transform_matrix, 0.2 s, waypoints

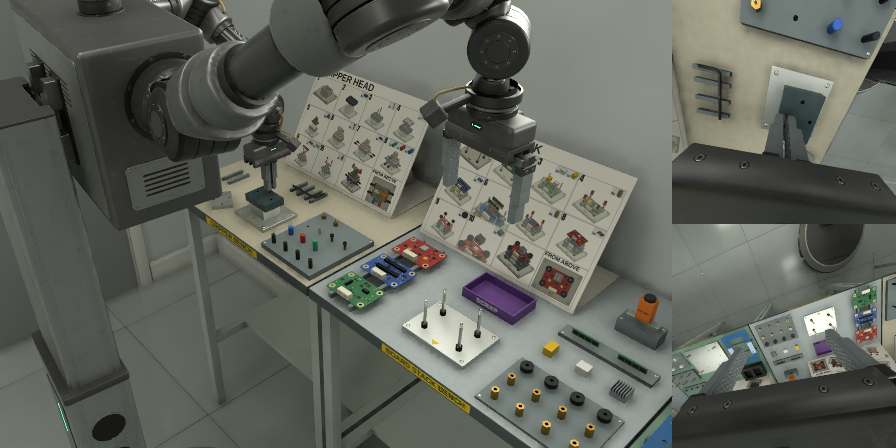R 359 -505 1313, 0 0 -100, 0 100 0, 110. L 456 266 945, 0 0 -100, -99 -12 0, 5. Base. Camera -247 -1032 1774, 48 69 -54, 82 -58 -1
right matrix: -1.000 0.000 0.000 0.359 0.000 1.000 0.000 -0.505 0.000 0.000 -1.000 1.313; gripper: 0.110
left matrix: 0.115 -0.993 -0.002 0.456 -0.993 -0.115 0.000 0.266 0.000 0.002 -1.000 0.945; gripper: 0.005
base: 0.000 0.000 0.000

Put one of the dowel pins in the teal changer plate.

right matrix: -1.000 0.000 0.000 0.358 0.000 1.000 0.000 -0.505 0.000 0.000 -1.000 1.313
left matrix: 0.115 -0.993 0.000 0.456 -0.993 -0.115 -0.002 0.266 0.002 0.000 -1.000 0.940; gripper: 0.000
base: 0.000 0.000 0.001
